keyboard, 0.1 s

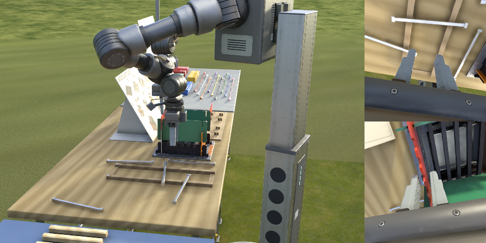R -67 541 1828, 1 100 0, 99 -1 -16, 18. L -25 562 1522, 0 100 0, 16 0 99, 33. Base. Camera 708, 0 31 95, 100 -1 0

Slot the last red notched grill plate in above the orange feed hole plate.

R> d2 r13 w6
